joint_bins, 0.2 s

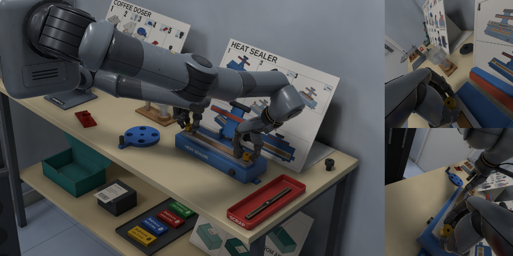R joints 61 23 -67 39 111 -76 -103, 593 -114 74, 0 0 -100, -47 88 0, 27, tips 17 25 124, 25 68 125, 6 68 124, -13 40 67. L joints 25 -5 -34 66 -15 -115 136, 509 100 75, 1 -1 -100, 18 -98 2, 27, tips 17 -25 123, 25 -68 125, 6 -68 125, -13 -40 67. Torso joints 776. Base. Camera -170 -1378 1001, 37 79 -50, 91 -41 2

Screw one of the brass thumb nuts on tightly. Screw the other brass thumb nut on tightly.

128 127 128 127 128 128 128 51 128 131 126 128 128 127 128 129 127 128 127 127 128 128 128 128 128 128 128 61 128 128 127 128 126 128 128 126 127 128 128 127 128 128 128 128
